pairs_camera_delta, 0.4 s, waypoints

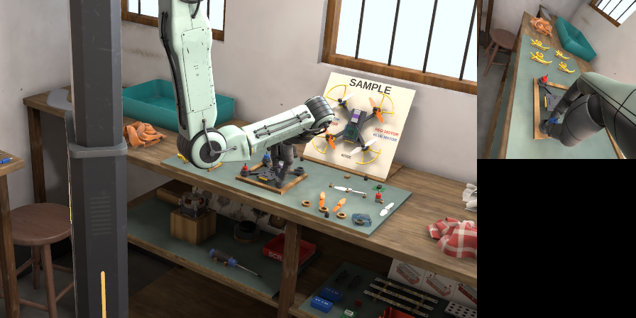R 123 38 1867, -7 91 42, -44 -40 81, 2, tips 19 39 148, 22 68 150, 8 54 76, -14 51 67. Base. Camera 838, 6 -92 -40

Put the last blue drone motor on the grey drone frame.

position x=+0 y=+1 z=+1 grip=-2 thumb thumb_x=+2 thumb_y=+17 thumb_z=-5 index index_x=+3 index_y=-16 index_z=-6 middle middle_x=+0 middle_y=+0 middle_z=+0 ring ring_x=+0 ring_y=+0 ring_z=+0 | base forward=+0 left=+0 turn_left=+0.0
